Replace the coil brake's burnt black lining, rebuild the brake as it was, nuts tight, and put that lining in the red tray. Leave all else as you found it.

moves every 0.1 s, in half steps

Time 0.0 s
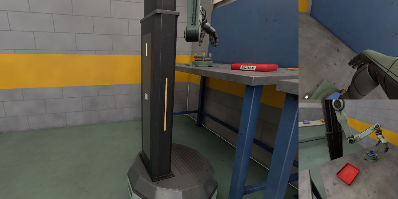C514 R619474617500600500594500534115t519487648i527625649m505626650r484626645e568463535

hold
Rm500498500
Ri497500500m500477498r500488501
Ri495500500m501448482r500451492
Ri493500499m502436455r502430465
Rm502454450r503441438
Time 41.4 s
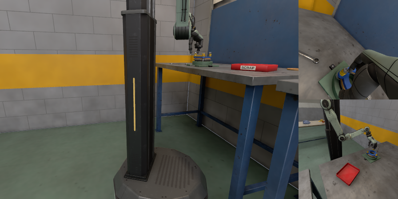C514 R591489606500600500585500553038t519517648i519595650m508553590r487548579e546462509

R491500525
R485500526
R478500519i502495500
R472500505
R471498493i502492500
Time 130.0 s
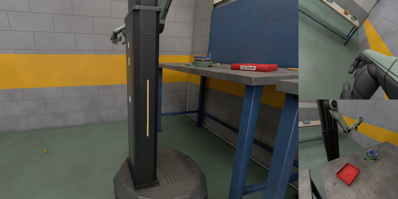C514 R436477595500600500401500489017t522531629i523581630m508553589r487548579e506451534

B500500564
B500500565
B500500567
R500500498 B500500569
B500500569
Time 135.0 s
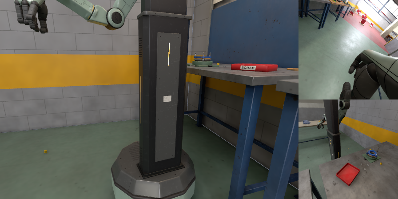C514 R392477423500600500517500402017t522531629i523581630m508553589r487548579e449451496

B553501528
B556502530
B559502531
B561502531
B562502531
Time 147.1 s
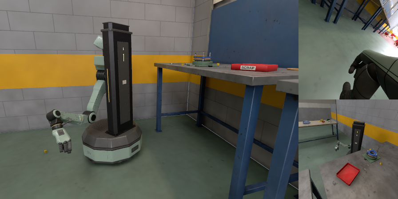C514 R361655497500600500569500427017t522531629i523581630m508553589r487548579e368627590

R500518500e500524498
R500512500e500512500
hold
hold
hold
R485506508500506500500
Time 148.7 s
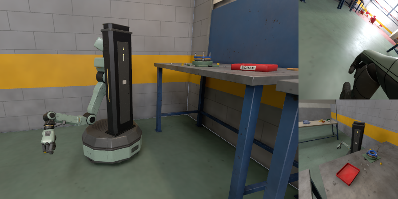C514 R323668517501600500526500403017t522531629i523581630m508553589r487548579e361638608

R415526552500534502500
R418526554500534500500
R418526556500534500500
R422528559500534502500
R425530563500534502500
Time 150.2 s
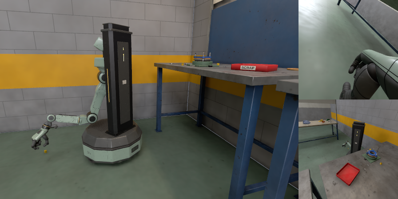C514 R267690568501600499439500421017t522531629i523581630m508553589r487548579e359644630

R464528571502528502500
R464528571500528502500
R464528571500528502500
R464528573502528500500
R466528572502526500500
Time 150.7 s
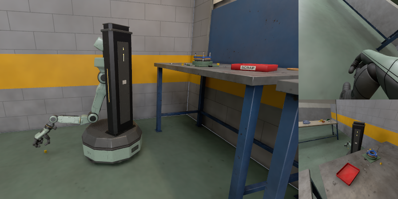C514 R257698588501600500420500440017t522531629i523581630m508553589r487548579e360644635

R466528570500526502500
R466528570500528502500
R464528573502528502500
R464526573502528502500
R466526570502526500500
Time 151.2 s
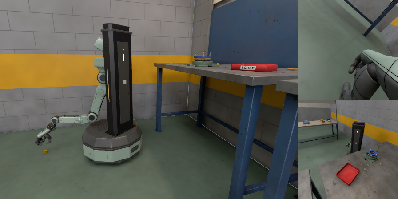C514 R247706609500600500407500464017t522531629i523581630m508553589r487548579e358644639

R467526566500524500500
R471522560500524502500
R477516547502518502500
R484512532502512502500
R492508517
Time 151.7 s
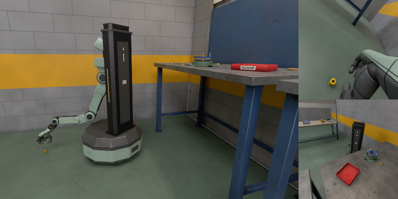C514 R239712624500600499402500482017t522531629i523581630m508553589r487548579e353642641

R498502504500502500500
hold
hold
R501510494502500500500
R501524490
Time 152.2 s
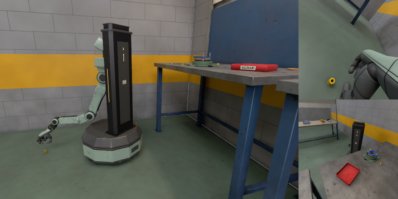C514 R239713624500600500401500483017t522531629i523581630m508553589r487548579e353642641

R500532486
R502534484
R502536484
R502536484
R502532486
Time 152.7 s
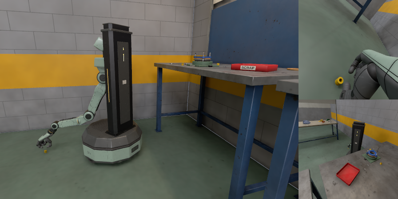C514 R240723619500600500401501483017t522531629i523581630m508553589r487548579e350641639

R503526488
R501514494
R500504498
hold
hold
R500508500
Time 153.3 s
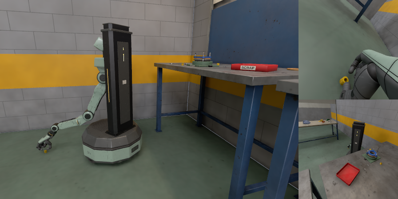C514 R240727618500600500401500483017t522531629i523581630m508553589r487548579e349640639

R500518500
R500520500
R500516500
R500516500
R500514500
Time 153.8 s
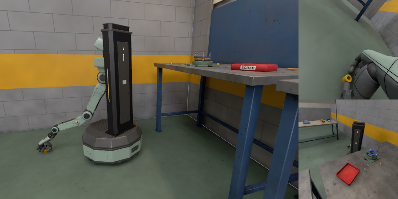C514 R240732618500600500401500483017t522531629i523581630m508553589r487548579e347639638

R500508500
hold
hold
Rt500502499i500498500
Rt500505499i500495500
Rt500505500
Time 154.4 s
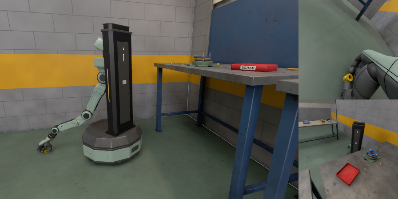C514 R240733618500600500401500483012t522534628i523578630m508553589r487548579e346639638

Ri501495500
Ri501495500
Rt500501500i501495500
Rt500502500i500495500
Rt500500499i500499499
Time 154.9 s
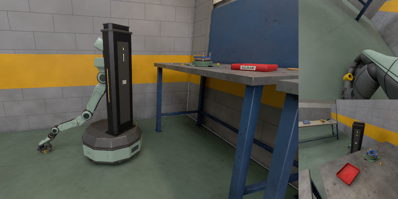C514 R240733618500600500401500483007t522536629i524573631m508553589r487548579e346639638

Rt500503498i500497498m500500497r500500498
Rt501506496i501494496m500500496r500500496
R500498500t501507497
R500492500t501508497i501493497m500500496r500500496
R500486500m500500496r500500497
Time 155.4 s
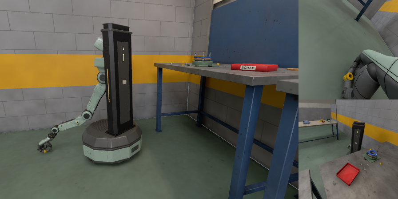C514 R240732618500600500401500483006t522538628i524572630m508553584r487548574e347639638

R500482500m500500496r500500497
R500478500i501493497m500500496r500501497
R500468500m500500496r500501497
R500458500
R500442500m500501497r500501497
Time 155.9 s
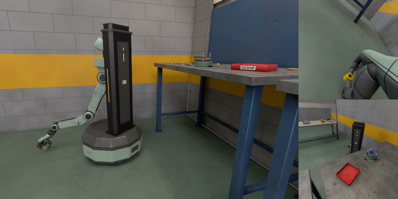C514 R240722618500600500401500483006t522538628i524572630m508553578r487549570e350641639

R500428500
R500420500
R498418500m500500499r500502499
R500418500
R500416500
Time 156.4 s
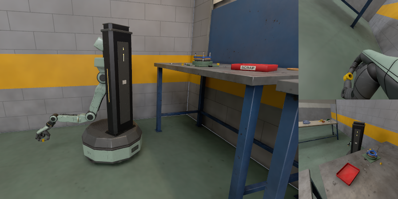C514 R240700618500600500401500483006t522538628i524572630m508554576r487552568e355643639

R498416500
R498416500
R500416500
R500416500
R498416500
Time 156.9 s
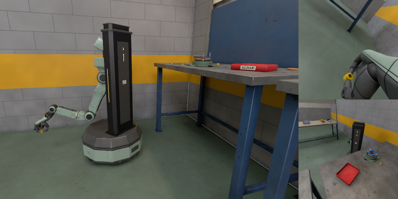C514 R240676618500600500401500483006t522538628i524572630m508554576r487552568e352642639

R496416500
R498422500
R500430500
R500446500
R498462500
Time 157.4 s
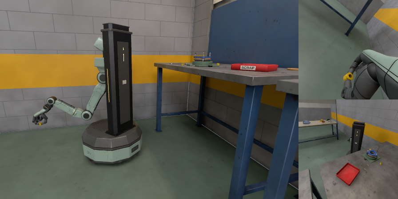C514 R240658618500600500401500483006t522538628i524572630m508554576r487552568e346639638

R498480498500500500500
R500494500
R500500500
Rt501506498
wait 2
R500498500
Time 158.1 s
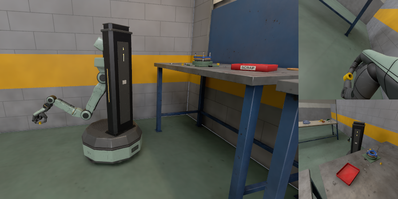C514 R240656618500600500401500483006t522538628i524572630m508554576r487552568e345638638

R500494500
R500486500e500486500
R500480500e502478500
R500474500e502472500
R500472500e502468500
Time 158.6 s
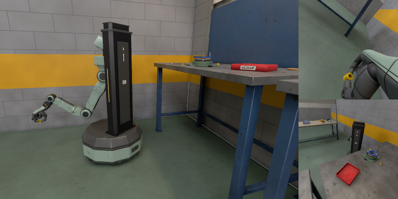C514 R240652618500600500401500483006t522538628i524572630m508554576r487552568e345634638

R500464500e500462500
R500458500e500460500
R500452500e498458500
R500446500e496456498
R500450500e496456500
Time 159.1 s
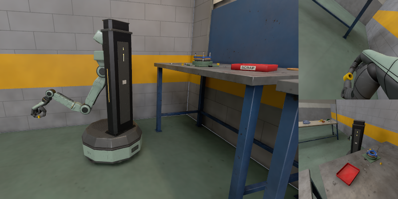C514 R240639618500600500401500483006t522538628i524572630m508554576r487552568e344623638

R500458500e500458500
R500460500e500460500
R500458500e500460500
R500458500e500460500
R500462500e500460500
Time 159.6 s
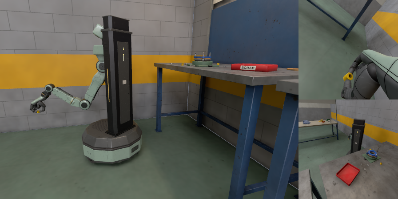C514 R240627618500600500401500483006t522538628i524572630m508554576r487552568e344611638

R500460500e500460500
R500462500e500460500
R500458500e500460500
R500460500e500460500
R500462500e500460500
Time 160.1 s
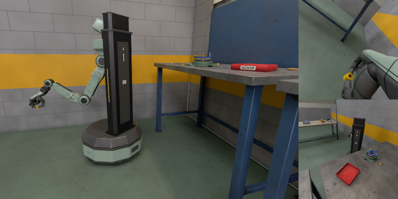C514 R240616618500600500401500483006t522538628i524572630m508554576r487552568e344600638

R500460500e500460500
R500458500e500460500
R500460500e500460500
R500462500e500460500
R500462500e502460500
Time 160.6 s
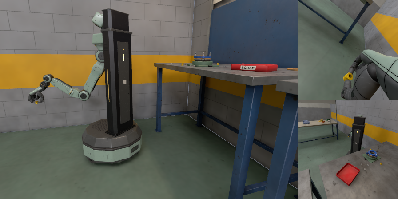C514 R240605618500600500401500483006t522538628i524572630m508554576r487552568e344588638

R500458500e500458500
R500458502e500458500
R500456502e500458500
R500456500e500458500
R500458500e500458500
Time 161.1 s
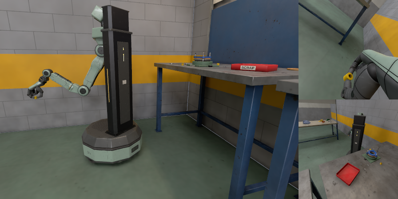C514 R240593618500600500401500483006t522538628i524572630m508554576r487552568e344577638

R500460500e500460500
R500462500e500462500
R500460500e500462500
R500458500e500460500
R500458500i501492496e500460500
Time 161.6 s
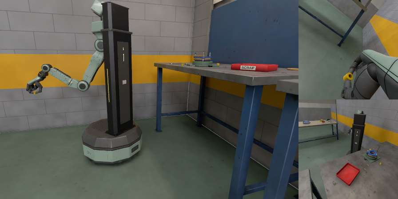C514 R240582618500600500401500483006t522538628i524572630m508554576r487552568e344566638

R500462500e500462500
R500462500e500462500
R500464500e502462500
R500460500e500460500
R502460500e500460500
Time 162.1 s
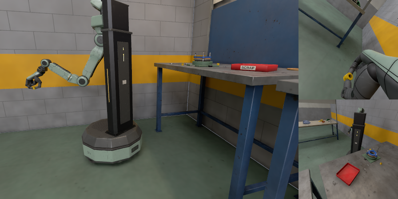C514 R240571618500600500401500483006t522538628i524572630m508554576r487552568e344555638

R500460500e500460500
R500460500e500460500
R500458500e500460500
R500462500e502460500
R500470500e504462500
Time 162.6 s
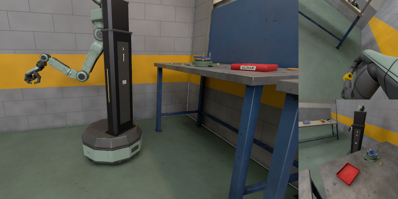C514 R240560618500600500401500483006t522538628i524572630m508554576r487552568e344543638

R500478500e504470500
R500484500e502480500
R500490500e502490500
R500494500
hold
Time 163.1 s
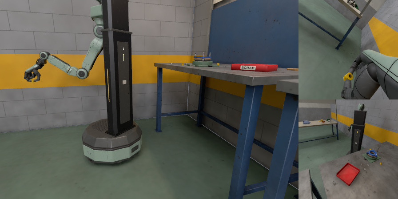C514 R240556618500600500401500483006t522538628i524572630m508554576r487552568e345538638

hold
R500496500
R500492500e500492500
R500484500e502484500
R502476500e502476500
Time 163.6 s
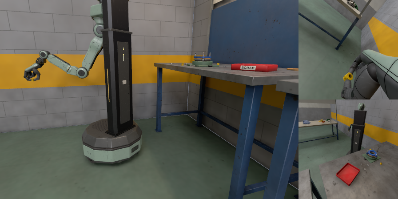C514 R240554618500600500401500483006t522538628i524572630m508554576r487552568e345537638

R502470500e500470500
R500464500e500464500
R500456500e498460500
R500450502e496458500
R500450500e496458500
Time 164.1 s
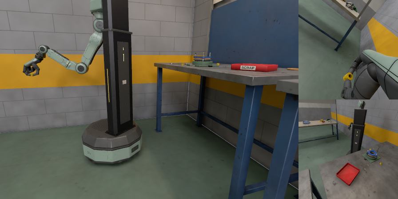C514 R240542618500600500401500483006t522538628i524572630m508554576r487552568e344526638

R500456500e498458500
R500458500e500458500
R500458500e500458500
R500458500e500458500
R500458500e500458500
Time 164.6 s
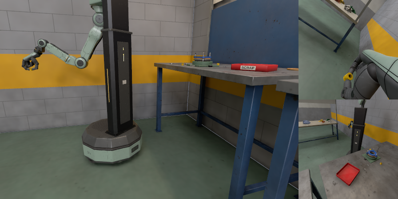C514 R240530618500600500401500483006t522538628i524572630m508554576r487552568e344515638

R500458500e500458500
R500456500e500458500
R500458500e500460500
R500462500e500462500
R500464500e500462500
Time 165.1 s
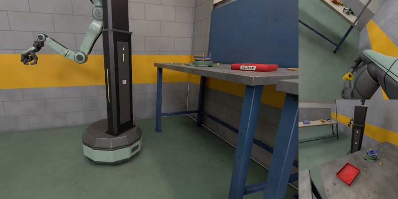C514 R240519618500600500401500483006t522538628i524572630m508554576r487552568e344503638

R500460500e500460500
R500458500e500460500
R500460500e500460500
R500460500e500460500
R500460502e500460500
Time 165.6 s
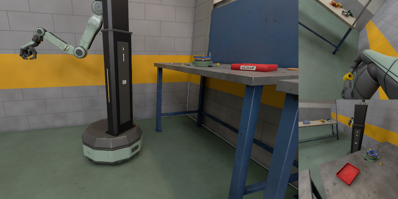C514 R240507618500600500401500483006t522538628i524572630m508554576r487552568e344492638

R500458502e500460500
R500458500e500460500
R500460500e502460500
R500460500e500460500
R500460500e500460500
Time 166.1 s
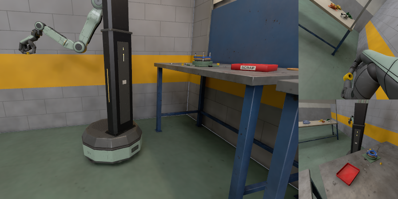C514 R240496618500600500401500483006t522538628i524572630m508554576r487552568e344481638

R500460500e500460500
R500460500e500460500
R502460500e500460500
R502460500e500460500
R500460500e500460500
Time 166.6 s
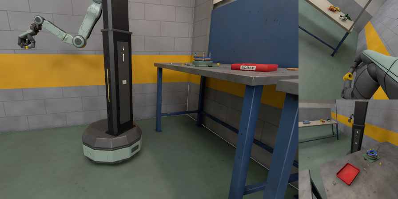C514 R240485618500600500401500483006t522538628i524572630m508554576r487552568e344469638

R500460500e500460500
R500462500e502460500
R500470500e504462500
R500478500e504470500
R500486500e502482500
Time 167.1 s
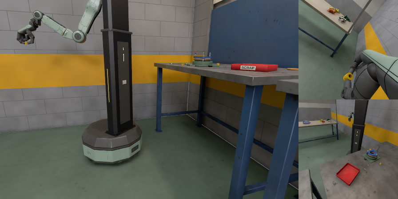C514 R240476618500600500401500483006t522538628i524572630m508554576r487552568e345459638

hold
hold
hold
B498500499
B494500497
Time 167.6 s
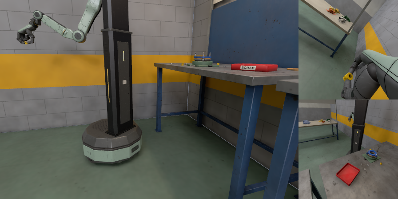C514 R240476618500600500401500483006t522538628i524572630m508554576r487552568e345458638

B489500494
B484500491
R504496500 B480500489
B475500487
B471500484
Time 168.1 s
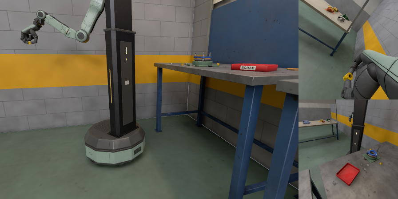C514 R249476618500600500401500487006t522538628i524572630m508554576r487552568e353458634

B467501481
B462501479
B458501480
B455501478
B452501475
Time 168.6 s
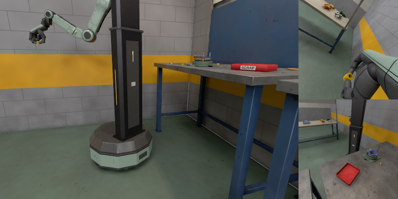C514 R266476618500600500400500496006t522538628i524572630m508554576r487552568e371458626

B448501473
B446501471
R502498500 B443502470
B441502469
B439502469
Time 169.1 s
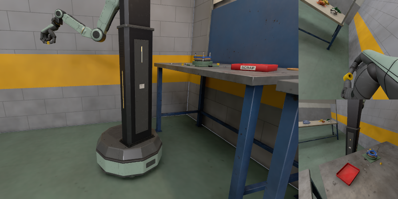C514 R291476615500600500400500507006t522538628i524572630m508554576r487552568e395458611

B438502468
B436502467
B436502467
R500500500t500506498 B435502467
B435502467
